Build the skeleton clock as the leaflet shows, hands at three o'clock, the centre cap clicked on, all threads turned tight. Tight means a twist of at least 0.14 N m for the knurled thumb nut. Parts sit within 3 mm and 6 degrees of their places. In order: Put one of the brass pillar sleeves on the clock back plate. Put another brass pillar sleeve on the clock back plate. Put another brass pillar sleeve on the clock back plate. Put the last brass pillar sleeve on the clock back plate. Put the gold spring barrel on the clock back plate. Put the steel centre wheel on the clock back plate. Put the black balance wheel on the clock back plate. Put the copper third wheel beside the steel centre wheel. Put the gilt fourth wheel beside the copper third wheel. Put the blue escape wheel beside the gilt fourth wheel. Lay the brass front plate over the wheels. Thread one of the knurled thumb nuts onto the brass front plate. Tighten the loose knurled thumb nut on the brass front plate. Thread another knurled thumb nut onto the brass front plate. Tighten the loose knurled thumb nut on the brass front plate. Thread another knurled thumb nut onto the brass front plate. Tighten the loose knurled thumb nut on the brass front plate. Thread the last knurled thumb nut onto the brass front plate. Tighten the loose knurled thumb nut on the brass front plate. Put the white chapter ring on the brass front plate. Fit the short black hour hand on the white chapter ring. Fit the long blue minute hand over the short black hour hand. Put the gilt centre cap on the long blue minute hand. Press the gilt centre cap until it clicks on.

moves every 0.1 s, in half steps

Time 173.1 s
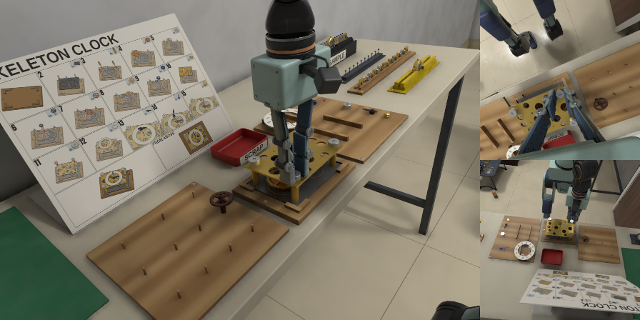C532 R507579366500600500418500443019e564443356

R498502500500612500500
R498502500502614500500
R498502502502614498500
R498502502500614498500
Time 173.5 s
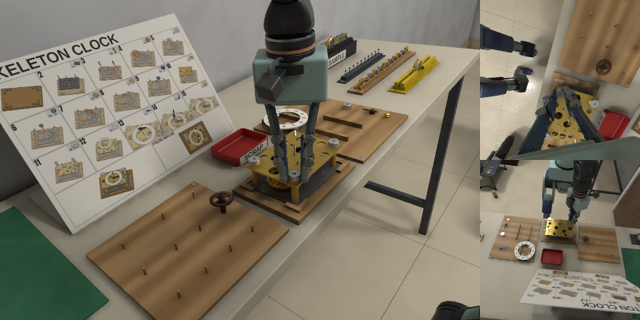C532 R507579366500600501401500516019e560441350

R500500502500614500500
R500500502500614500500
R500500502500614500500
R500500502502614498500
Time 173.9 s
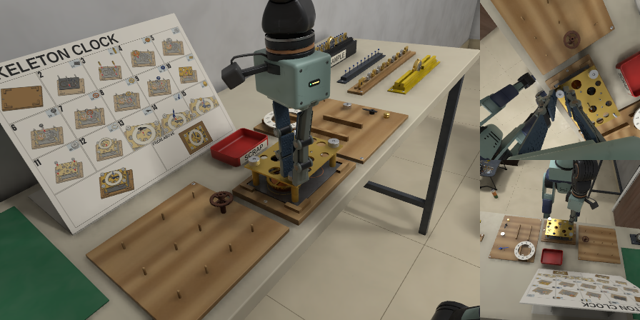C532 R507579366500600500458500591019e557440345

R500500500500614498500
R500500500500612500500
R500500500502614500500
R500500500502616500500
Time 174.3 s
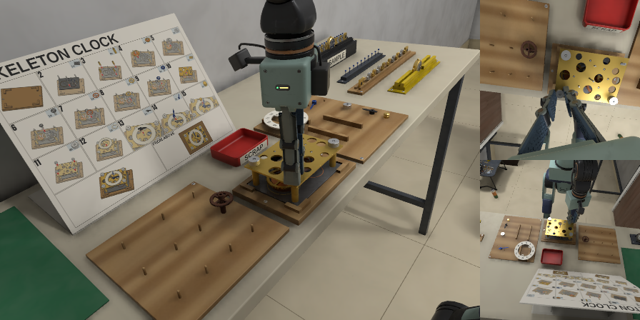C532 R507579366500600500542500591019e554440340

R500500500500616500500
R500500500500612500500
R500500498500614500500
R500500498500614500500
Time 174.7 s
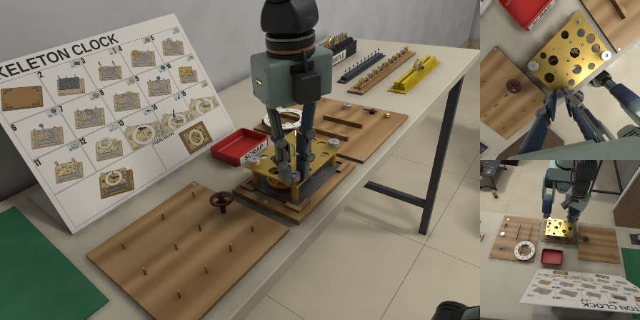C532 R507579366500600500593500538019e551440335

R500500498500614500500
R500500498500614500500
R500500498500614498500
R500500498500614498500
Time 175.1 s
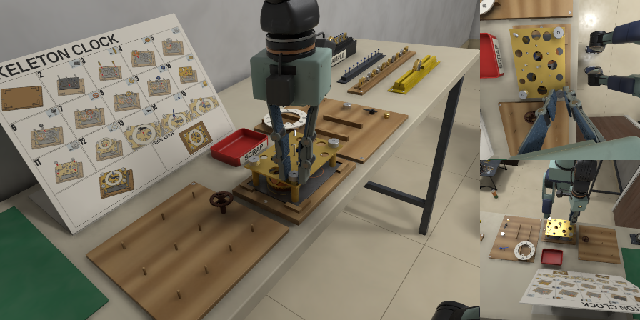C532 R507579366500600500583500444019e548440330

R500500498500616500500
R500502498500614500500
R500502498500614500500
R498502498500614500500
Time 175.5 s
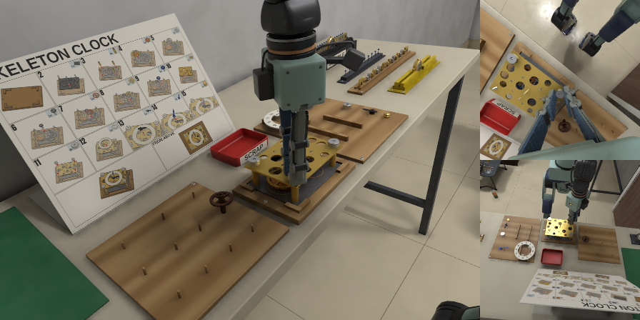C532 R507579366500600500522500402019e545441324

R498502498500614500500
R498502498500612498500
R500502500500610498500e471516458
R500502500500596500500e460524445
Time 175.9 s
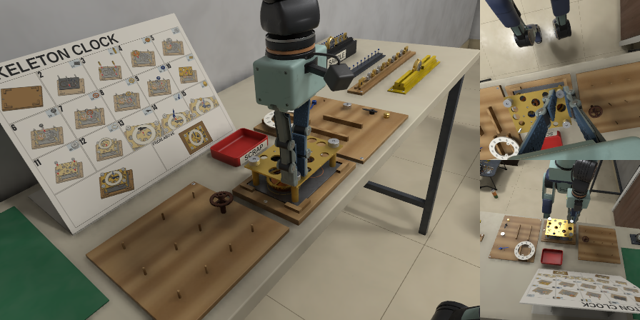C532 R507579366500600500440500420019e540444317

R500502500502576500500e455532438
R498502500502544498500
hold
hold
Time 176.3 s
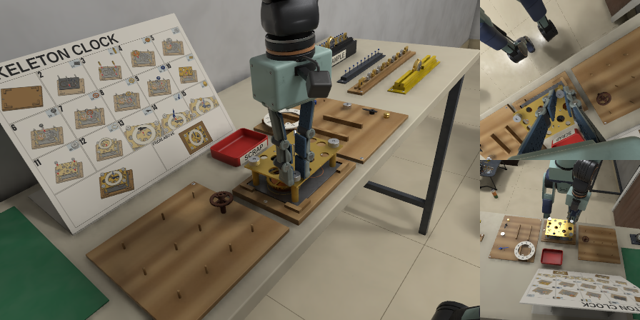C532 R507579366500600501415501447019e534448308

R500500500500498500510
R500500500500498500507
R500502500
R500502500500500500500
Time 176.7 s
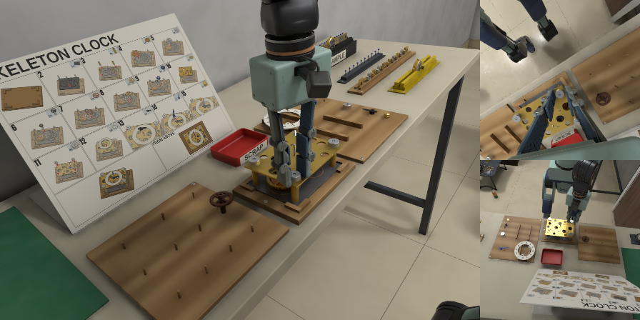C532 R507579366500600501415501447026e534448309

R500500500500494500500e497504494
R502500500500468500500e495506491
R500500500500438500500
R500500500500410500500
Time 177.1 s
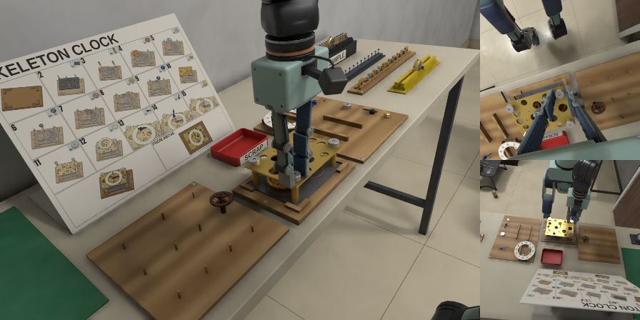C532 R507579366500600501437501422026e534448308

R502500500500394500500
R500500500500386500500
R500498500500384500500
R500498500500384500500
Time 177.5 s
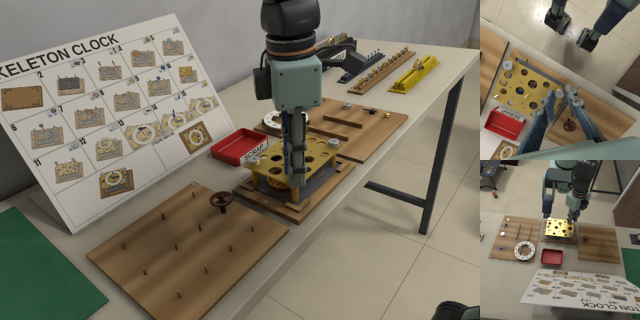C532 R507579366500600501519501402026e540444316

R500500500500386500500
R500500500498384500500
R500500502498386500500
R500498502500386500500
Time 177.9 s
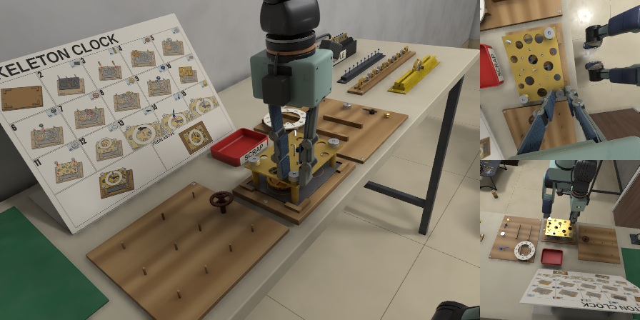C532 R507579366500600500588500452026e544441324

R500500500500386500500
R500500498500386500500
R500500500500384500500
R500500500498384500500
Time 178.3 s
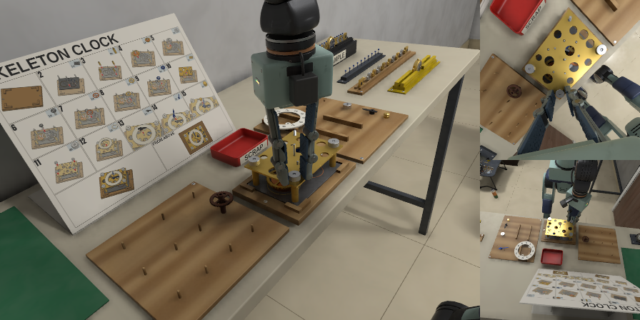C532 R507579366500600501593500537026e548440329

R500500502498386500500
R500500502500386500500
R500500500500384500500
R500500500500384500500
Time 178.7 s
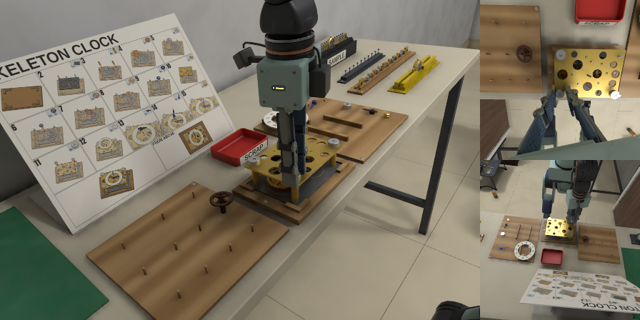C532 R507579366500600501532499595026e551440335

R500500500500384500500
R500500500500384500500
R500500500498384500500
R500500500498386500500
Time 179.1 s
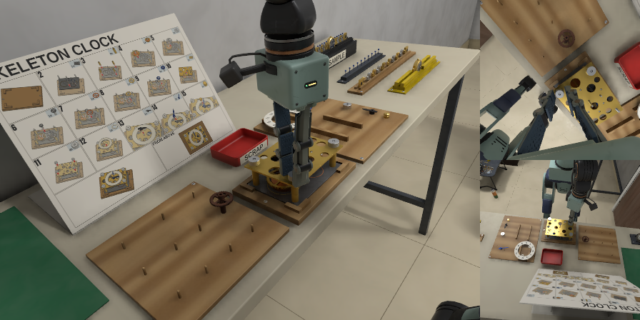C532 R507579366500600500447500585026e554440340

R500500500500384500500
R500500498500384500500
R500500498500384500500
R500502500500386502500
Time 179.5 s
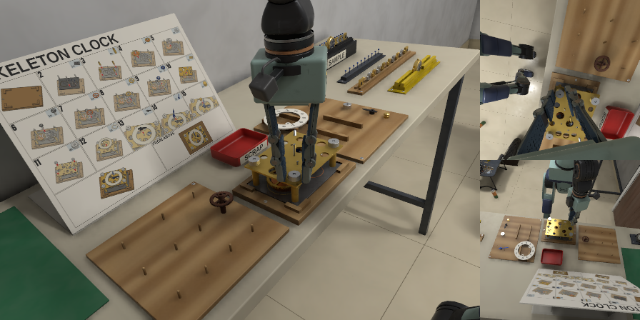C532 R507579366500600501401500512026e557440345

R500502500500388500500
R500500500500404500500
R500500500500422500500
R502500500500456500500
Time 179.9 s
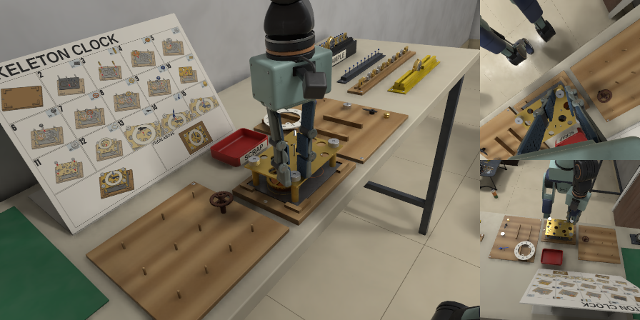C532 R507579366500600501412500452026e560441350

R500500500500486500488
hold
hold
hold
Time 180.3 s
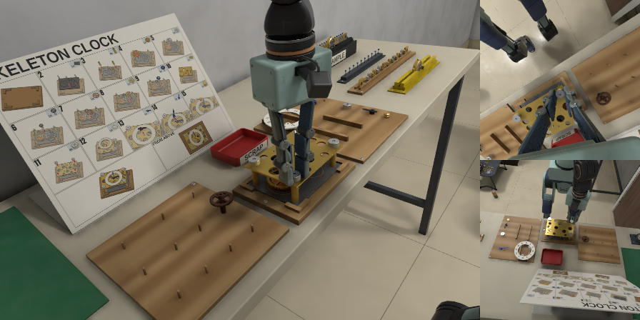C532 R507579366500600501415500447019e560441350

R500500500498504500500
R500500500498530500493
R500500500500560500504
R500500500502586500500e483494474
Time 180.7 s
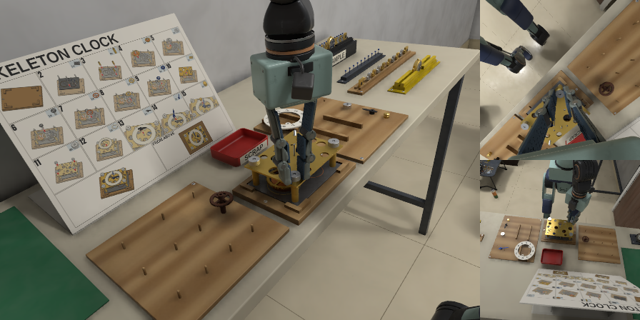C532 R507579366500600500403500475019e560441349

R500500500500600500500
R500500500500608500500
R498500500500610500500
R498500500500610498500
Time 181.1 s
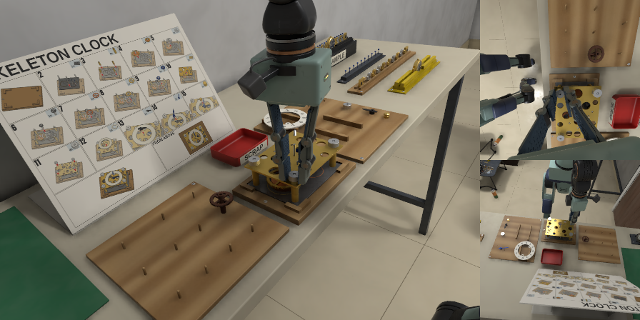C532 R507579366500600500416500555019e556440344

R498500500500608498500
R498500500500608500500
R500500500500608500500
R498500500500610500500
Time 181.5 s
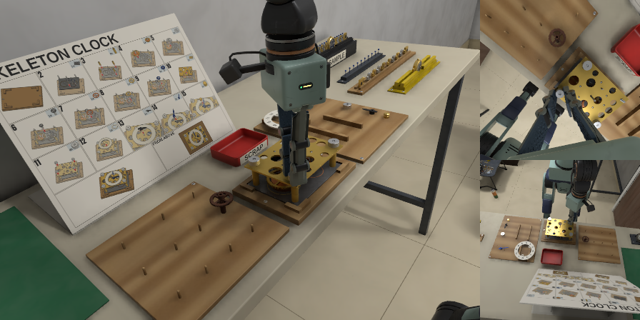C532 R507579366500600500483500599019e553440339

R498500500500610498500
R500500500500610498500
R500500500502610500500
R500500500502608500500
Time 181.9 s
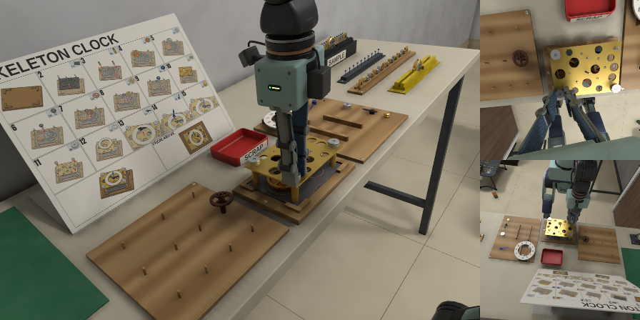C532 R507579366500600500553500585019e551440335

R500500500502610500500
R500500500500610500500
R500500500500610500500
R500500500500608500500e482506470
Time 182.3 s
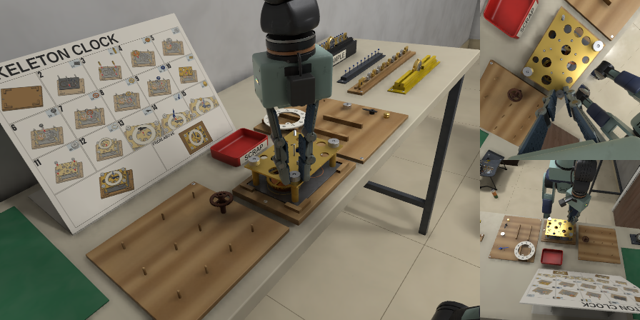C532 R507579366500600500600500507019e548440330

R500500500500610500500
R500500500500608498500
R500500500500608498500
R500500498502610500500
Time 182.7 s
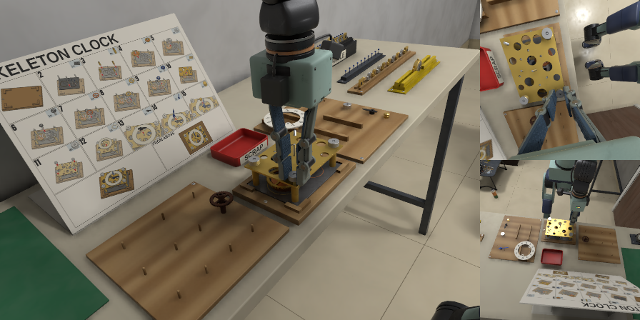C532 R507579366500600500573500432019e544442324

R500500500502610500500
R500500500500612500500
R502500500500608500504
R500502500500596500500
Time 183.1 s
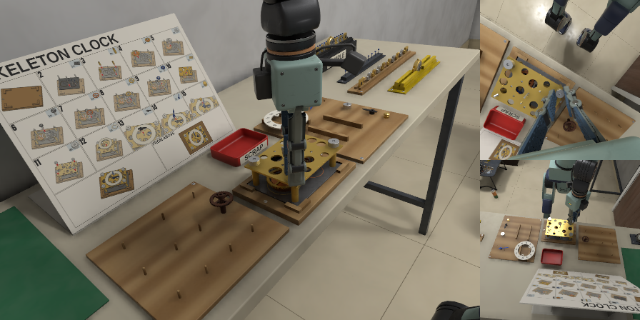C532 R507579366500600501501501400020e540443317

R500502498500574500500
R500502498500542500500
hold
hold
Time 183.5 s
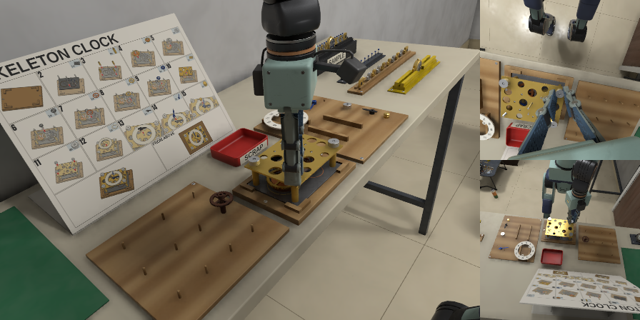C532 R507579366499600501474501403018e538445314

R500500498500500498500
hold
hold
R500500498500498500510
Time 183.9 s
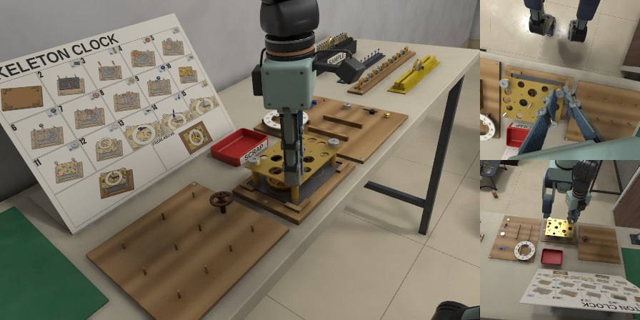C532 R507579366500600501474501403018e538445314

R500500498500498500508
R500500500
hold
R500498502
R500488500
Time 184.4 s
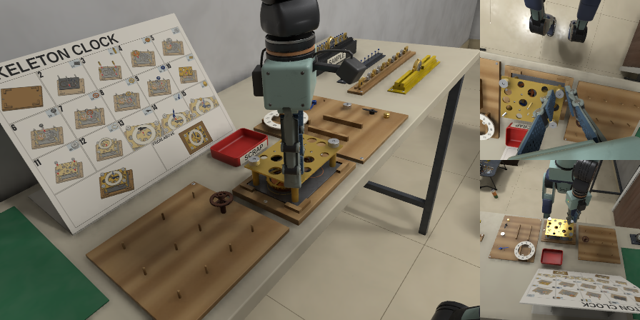C532 R507579366500600501475501403026e538445314

R501478506500494500505
R514470532500468500500
R531470562500438500500
R544480584498418500500
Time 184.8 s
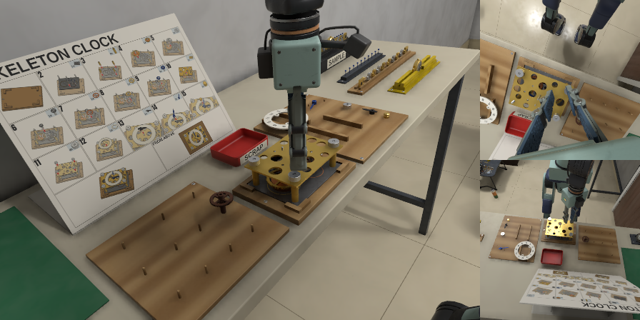C532 R510573373500600501499501400031e543442318

R547494592500406500500
R548502599500402500500
R549504597500402500500
R551508597500402500500
